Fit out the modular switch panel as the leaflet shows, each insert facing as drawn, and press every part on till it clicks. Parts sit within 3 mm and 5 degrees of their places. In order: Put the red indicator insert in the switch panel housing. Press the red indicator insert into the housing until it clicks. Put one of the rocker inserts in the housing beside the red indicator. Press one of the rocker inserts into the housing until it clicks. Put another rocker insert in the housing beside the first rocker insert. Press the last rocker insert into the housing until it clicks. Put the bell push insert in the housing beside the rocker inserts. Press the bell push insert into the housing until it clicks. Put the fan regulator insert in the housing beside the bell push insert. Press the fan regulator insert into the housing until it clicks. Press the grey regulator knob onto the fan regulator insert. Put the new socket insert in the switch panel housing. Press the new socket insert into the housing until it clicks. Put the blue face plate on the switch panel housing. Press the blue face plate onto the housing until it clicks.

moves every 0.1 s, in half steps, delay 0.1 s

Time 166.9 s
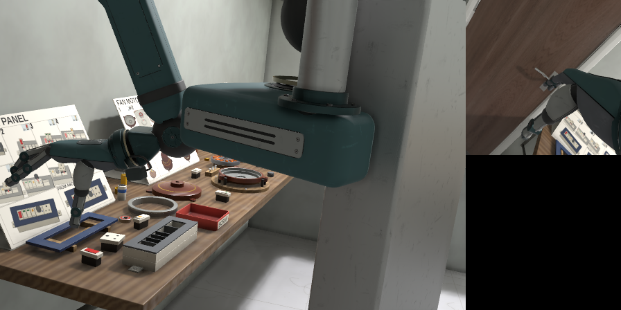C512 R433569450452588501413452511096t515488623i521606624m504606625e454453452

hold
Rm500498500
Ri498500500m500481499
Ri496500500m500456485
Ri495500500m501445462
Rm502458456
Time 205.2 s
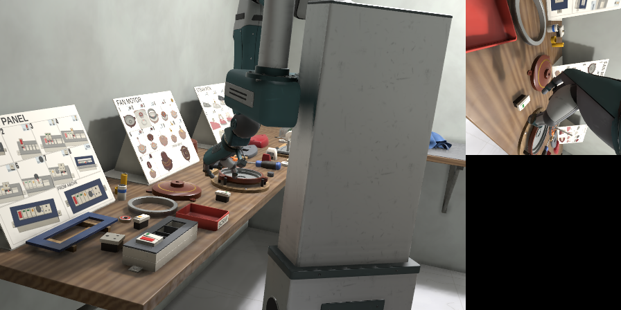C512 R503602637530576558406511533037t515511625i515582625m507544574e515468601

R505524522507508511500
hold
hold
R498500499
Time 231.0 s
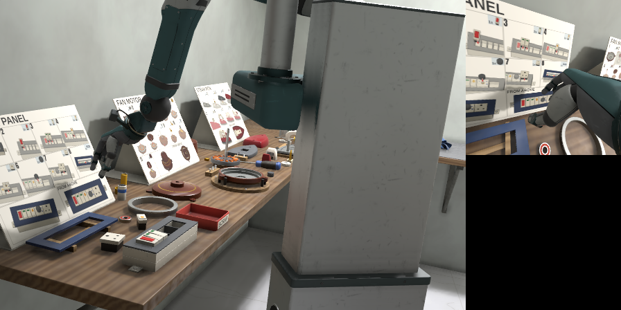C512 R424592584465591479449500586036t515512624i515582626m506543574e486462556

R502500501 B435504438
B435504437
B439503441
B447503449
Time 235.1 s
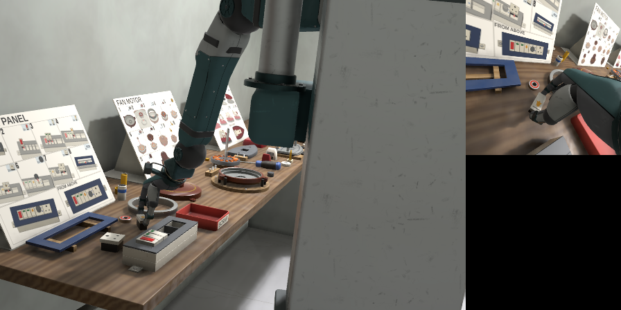C512 R454617574478597490456500590026t515518624i515575626m506543572e504486531

R494500498517460477500
R494500498517460477500
R495502496518460479500
R497502495521458481500
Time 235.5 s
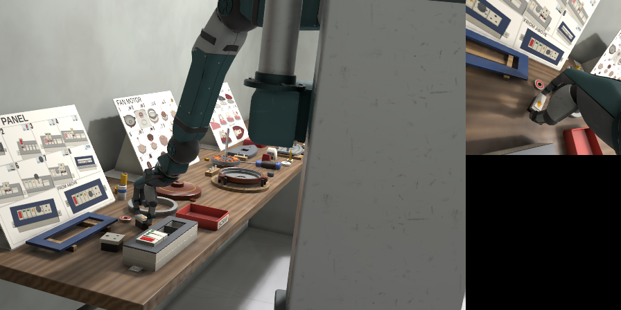C512 R454618574497600498433500574026t515518624i515575626m506543571e503485530

R497502495523460482500
R497502495524460484500
R500502494526462485500
R500502494524464487500
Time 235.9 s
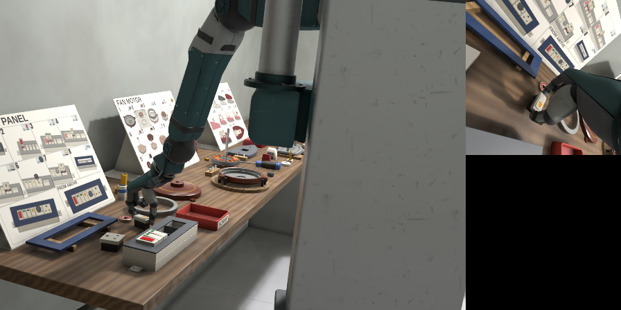C512 R454618574509598515414500552026t515518624i515575626m506543571e502485528

R500502494521472491500
R500502494515480494500
R500502497508490496500
hold
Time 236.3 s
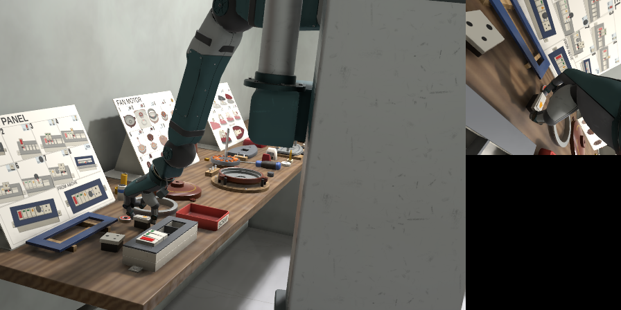C512 R454618573511594532405500532026t515518624i515575626m506543571e501486527

hold
R501474498496506502500t500505499i501496499
R503448497487514502500t500509499i501491499m500500499
R506440492473530504500t500514498i501487498m500500497
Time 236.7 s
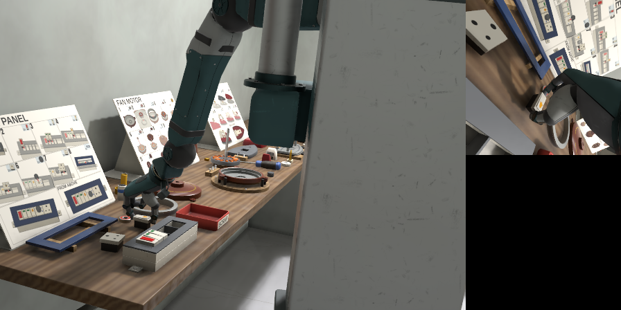C512 R454616573511594532405500532026t515518624i515575626m506543571e501484527

R512450486459544505500t500514498i501486498
R513462485454556505500t501514497i502486497m500500497
R513472485452560504500m500500497
R514480483455562501500m500500497
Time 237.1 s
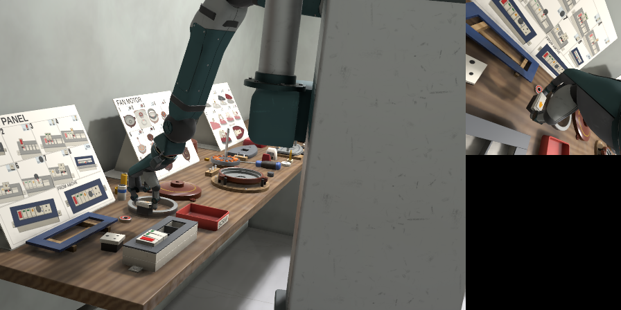C512 R456606569513599504418508557024t515519624i515574626m506543568e503472527

R515486482456564499500t501514498m500500497
R515490482460566498500
R515494482463566495500
R515496479464568493500m500501499
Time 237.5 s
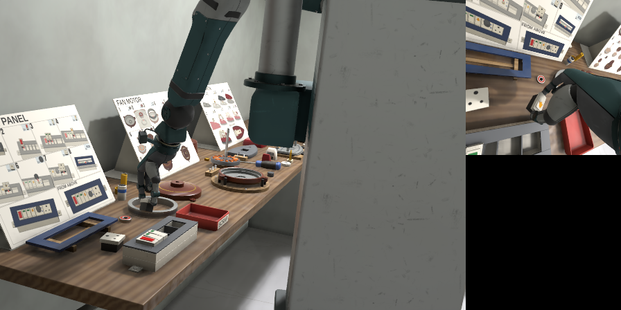C512 R458603564506595469451530582025t514519624i516574625m506544564e504469527

R517498477467568490500
R517498477469570487500
R518500476472570484500
R518500476474570481500
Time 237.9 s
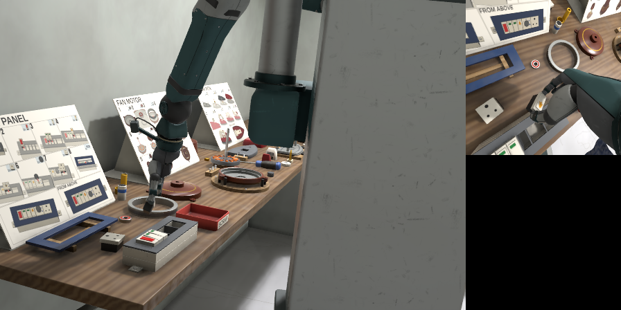C512 R461602559490585448497552585025t514519624i516574625m506544563e504468527

R518500473477570478500
R516500472481570476500
R516500472484570473500
R515500470486568470500
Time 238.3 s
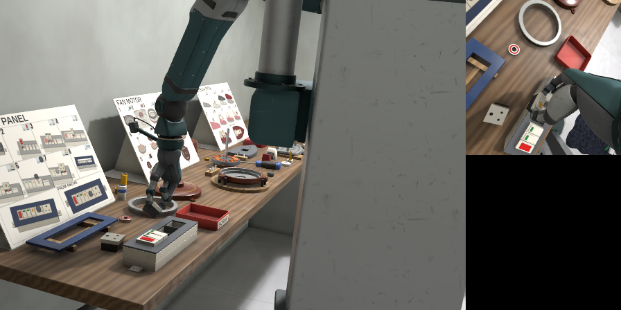C512 R464602553474578444545562565025t514519624i516574625m506544563e503469527

R514500468490568465500t503514498m500501499
R513500466493566462500
R513500466495564459500
R511500468501562456500
